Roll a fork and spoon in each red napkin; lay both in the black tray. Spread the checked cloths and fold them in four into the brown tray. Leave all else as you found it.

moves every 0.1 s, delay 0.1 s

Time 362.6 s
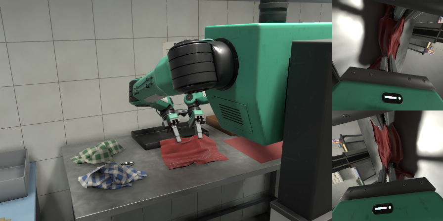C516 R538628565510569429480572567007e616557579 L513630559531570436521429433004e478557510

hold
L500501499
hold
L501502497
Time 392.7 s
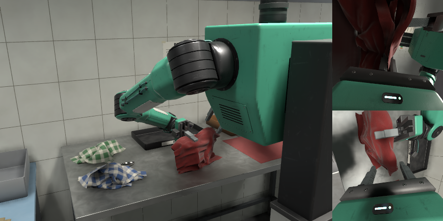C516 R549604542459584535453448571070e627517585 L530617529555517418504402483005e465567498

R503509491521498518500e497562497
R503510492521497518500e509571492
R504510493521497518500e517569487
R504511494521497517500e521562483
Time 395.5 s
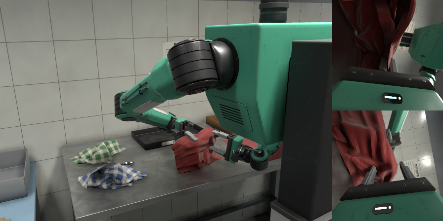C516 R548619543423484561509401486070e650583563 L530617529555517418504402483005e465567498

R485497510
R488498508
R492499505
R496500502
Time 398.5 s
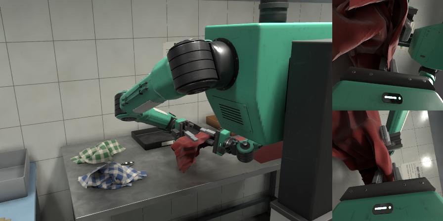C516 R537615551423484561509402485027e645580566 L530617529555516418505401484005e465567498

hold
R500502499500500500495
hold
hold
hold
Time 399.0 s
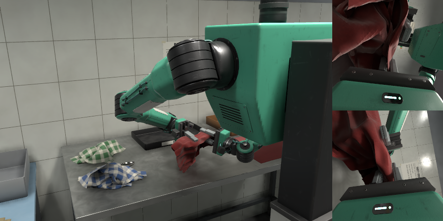C516 R537614551423483561510402485026e645580566 L530617529555516418505401484005e465567498

hold
hold
hold
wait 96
L500500499501500499539
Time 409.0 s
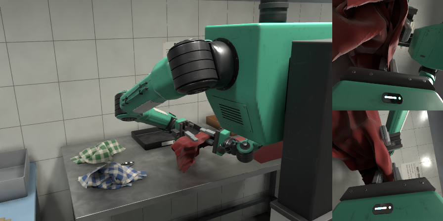C516 R537614551423483561510402485026e645580566 L530617529555516418505401484005e465567498

hold
R501501499500500500495
hold
R500500499500500500495
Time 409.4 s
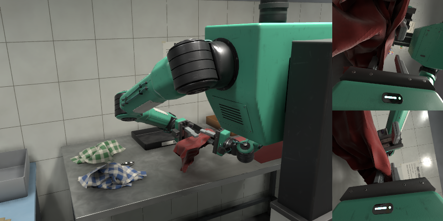C516 R537615551423483561509402485020e645580566 L530617529555516418504402483044e465567498

hold
hold
hold
R500500499500500500495
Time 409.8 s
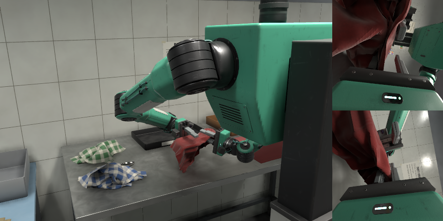C516 R537615551422484561509402485018e645580566 L530617529555516418504402483044e465567498

hold
R500500499500500500505
hold
hold
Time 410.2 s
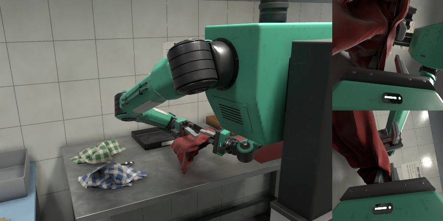C516 R537615551422484561509401486017e645580566 L530617529555516418504402483044e465567498

R501501499
hold
hold
R500500499
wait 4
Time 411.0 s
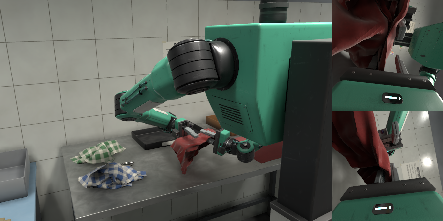C516 R537615551422484561509401486017e645580566 L530617529555516418504402483044e465567498

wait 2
L499501501500497502512
L496502504499494503500
L489501510499491503500
L483499516500489502500e492496496
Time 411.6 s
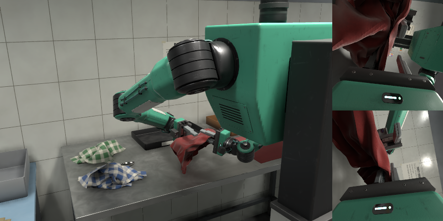C516 R537615551422484561509401486017e645580566 L529617531559517421508402484056e464567497

L480497520501488500500e493495499
L480496522502489499500e495495499
L480494523503492500500e499494503
L481492524504494502500e502491506
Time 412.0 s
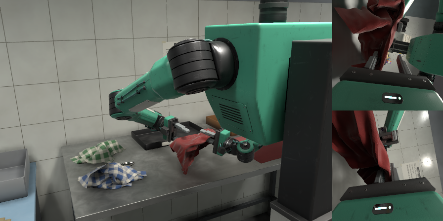C516 R537615551422484561509401486017e645580566 L520616540571519432510402484056e461565496

L486493520504496502500e503492507
L490496513503497501500e503495505
L494498506
hold
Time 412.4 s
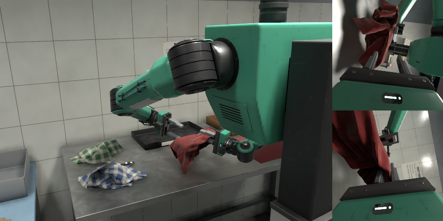C516 R537615551422484561509401486017e645580566 L514613548575523438514403480056e462562498

hold
hold
hold
hold
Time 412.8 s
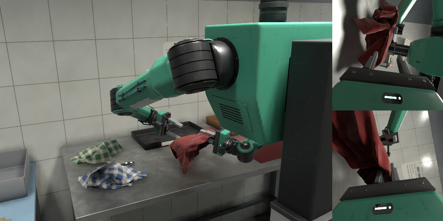C516 R537615551422484561509401486017e645580566 L514613548575523438514403480056e462562498

L501497496506500504540
L501493494512500508540
L499491493514500509540
L500492493513500509520
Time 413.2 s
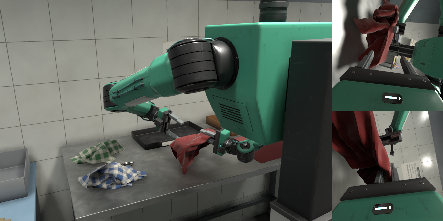C516 R537615551422484561509401486017e645580566 L515611547573533440519406472080e456558496

L502493494513500509500e479478489
L503494494513500509500e481478489
L504493492516500511500e480474488
L505492490520500514500
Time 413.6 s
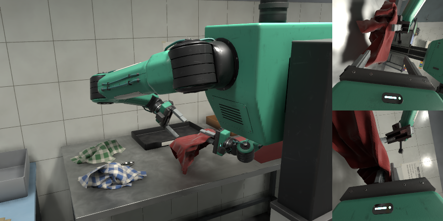C516 R537615551422484561509401486017e645580566 L515608544566556450533419452100e447549490

L507492489523501515500
L507493489523501516500
L507496489522500516500e486469487
L508498488522500516500e489469489
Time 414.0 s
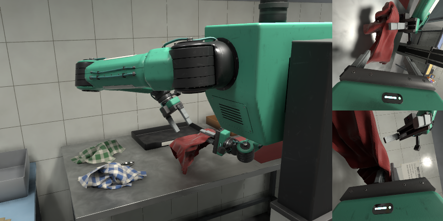C516 R537615551422484561509401486017e645580566 L518605540549583473548449428100e438537483

L508500487522501516500e494471494
L508501487523500516500
L507504489522500516500
L507505490521500515500
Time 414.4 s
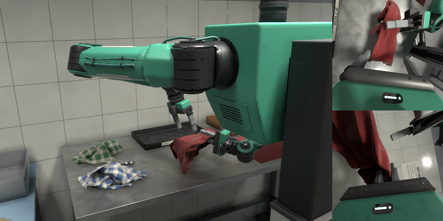C516 R537615551422484561509401486017e645580566 L521605535527596504555488417100e435524480

L506506492518500512500
L503505495513500509500
L501503498507500505500
hold
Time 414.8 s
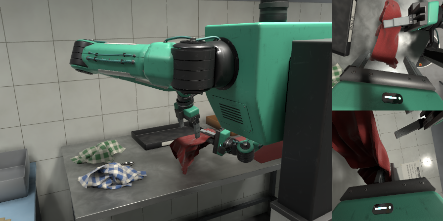C516 R537615551422484561509401486017e645580566 L523607533511596527555517418100e437521483

hold
hold
hold
L499509503500500500508e502500503
L498517507e502506504
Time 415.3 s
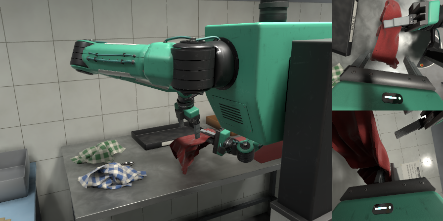C516 R537615551422484561509401486017e645580566 L523607533511595528555518418100e437521483

L498521506
L498523503
L498523502
L498522503
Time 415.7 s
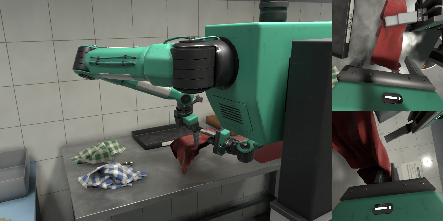C516 R537615551422484561509401486017e645580566 L522616536511595528554517418108e438526485

L499520502
L499516501
L499508500
L500503499
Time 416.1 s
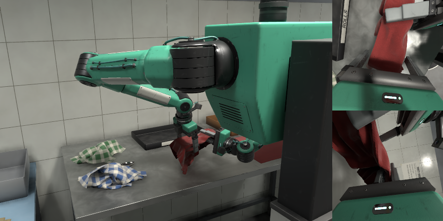C516 R537615551422484561509401486017e645580566 L521624537511595528554517418108e439532485

hold
hold
hold
L500500500500500500493
hold
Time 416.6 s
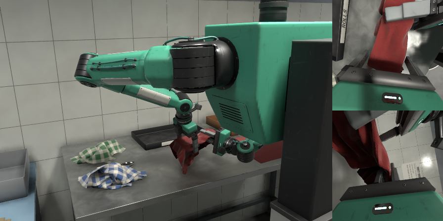C516 R537615551422484561509401486017e645580566 L521624537511595528554518418106e439532485

L500501499500500500493
hold
L501501499500500500493
L501500499
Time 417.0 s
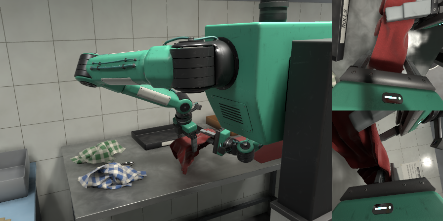C516 R537615551422484561509401486017e645580566 L521624537511595528554517418087e439532485

L501500499501500500493
hold
L500501499500500500493
hold
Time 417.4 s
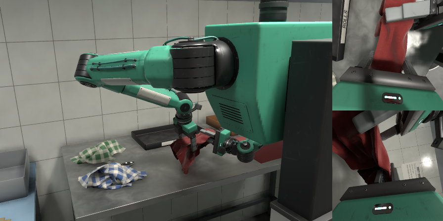C516 R537615551422484561509401486017e645580566 L521624537511595528554518418073e439532485

L500501499500500500493
hold
L500500498500500500493
hold
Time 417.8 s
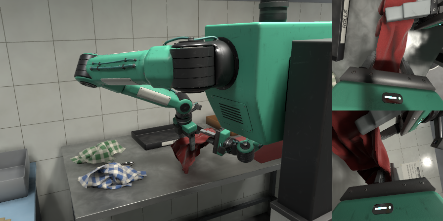C516 R537615551422484561509401486017e645580566 L521624537511595528554518418060e439532485

R500500499500500500505
hold
L501501500
hold
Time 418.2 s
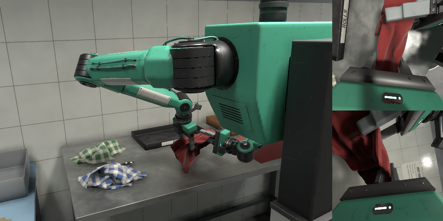C516 R537615551422484561509401486016e645580566 L521624537511595528554518418060e439532485

L501501499500500500503
hold
hold
L500500499500500500497
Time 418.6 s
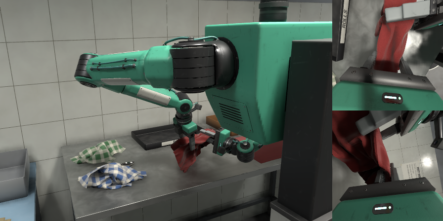C516 R537615551422484561509401486016e645580566 L521624537511595528554518418063e439532485

hold
hold
hold
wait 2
L500501499500500500493
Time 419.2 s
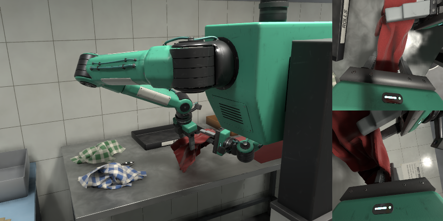C516 R537615551422484561509401486016e645580566 L521624537511595528554518418060e439532485

hold
L500501499500500500493
hold
L501500499500500500493
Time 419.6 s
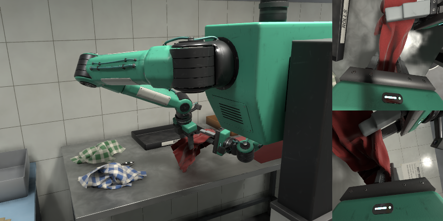C516 R537615551422484561509401486016e645580566 L521624537511595528554518418047e439532485

hold
L500501499500500500493
L500501499
L500501499500500501493
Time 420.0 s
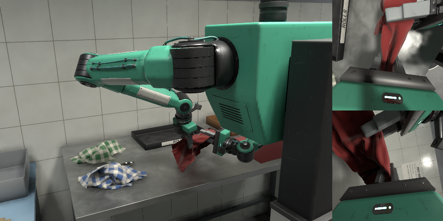C516 R537615551422484561509401486016e645580566 L521624537511595528554517418034e439532485

hold
R501501499500500501505
hold
hold
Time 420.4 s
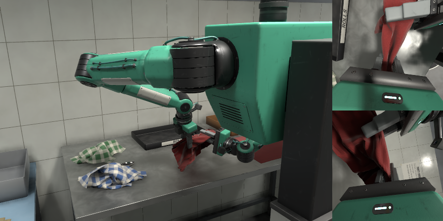C516 R537615551422484561510401486015e645580566 L521624537510596528554518418027e439532485

hold
hold
hold
hold
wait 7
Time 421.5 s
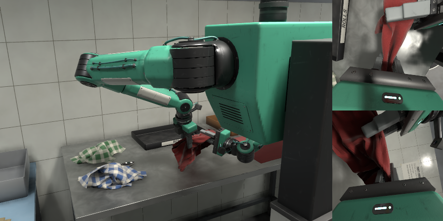C516 R537615551422483561510402486015e645580566 L521624537510596527554518418027e439532485

hold
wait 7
L501498498501504499529
L501496496502507498500
L501491496501506499500e496490496
